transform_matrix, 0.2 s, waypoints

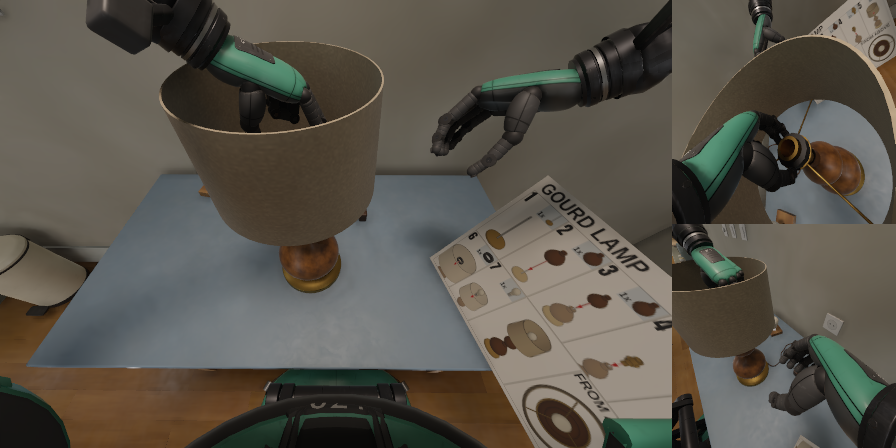R 420 -177 346, -34 47 -81, 82 57 -1, 47, tips 15 16 124, 21 78 125, 4 78 125, -13 78 122, -27 80 110. L 425 68 352, 1 0 -100, -32 95 -1, 45, tips 12 -17 124, 24 -81 125, 6 -75 125, -10 -43 56, -22 -41 51. Base. Head 0 45. Camera 143 0 550, 60 0 -80, 0 -100 0
right matrix: -0.462 0.820 -0.339 0.420 0.670 0.573 0.472 -0.177 0.581 -0.009 -0.814 0.346; gripper: 0.047; thumb: 0.015 0.016 0.124; index: 0.021 0.078 0.125; middle: 0.004 0.078 0.125; ring: -0.013 0.078 0.122; little: -0.027 0.080 0.110
left matrix: -0.947 -0.320 0.013 0.425 -0.320 0.947 -0.003 0.068 -0.011 -0.007 -1.000 0.352; gripper: 0.045; thumb: 0.012 -0.017 0.124; index: 0.024 -0.081 0.125; middle: 0.006 -0.075 0.125; ring: -0.010 -0.043 0.056; little: -0.022 -0.041 0.051
base: 0.000 0.000 0.000
head: 0.001 0.785

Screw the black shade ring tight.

right matrix: -0.462 0.819 -0.339 0.418 0.675 0.573 0.465 -0.177 0.575 -0.014 -0.818 0.347; thumb: 0.015 0.015 0.124; ring: -0.012 0.078 0.121; little: -0.027 0.081 0.109
left matrix: -0.951 -0.310 -0.002 0.421 -0.310 0.951 -0.004 0.069 0.003 -0.003 -1.000 0.352; gripper: 0.047; thumb: 0.012 -0.016 0.124; index: 0.024 -0.082 0.125; middle: 0.007 -0.076 0.125; little: -0.021 -0.041 0.051
